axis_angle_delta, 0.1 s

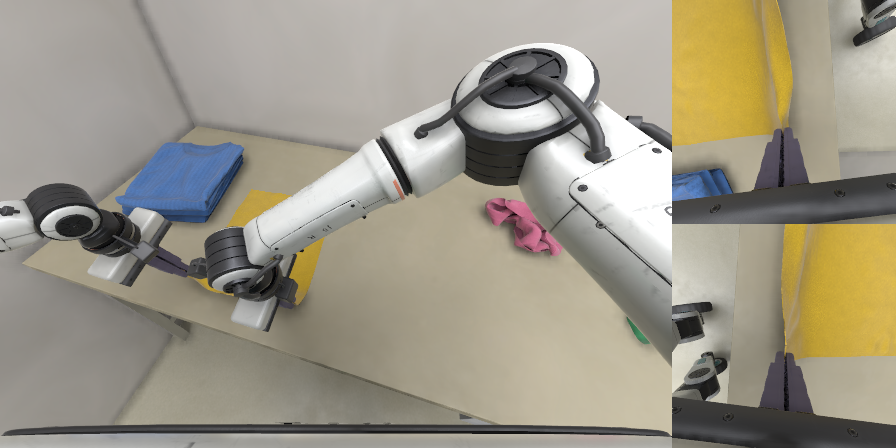R 354 101 870, 21 -6 -98, 94 -27 22, 2. L 427 352 870, 21 -6 -98, -94 27 -21, 3. Base. Head 0 50. Camera 147 0 1368, 64 0 -77, 0 -100 0

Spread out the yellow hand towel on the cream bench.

right position: -1.8 0.5 -2.3; rotation: 0.33 0.94 0.00 1.6; gripper: 0.0
left position: -1.7 0.5 -2.3; rotation: 0.31 0.95 -0.01 1.5; gripper: 0.0
base: 0.0 0.0 0.0
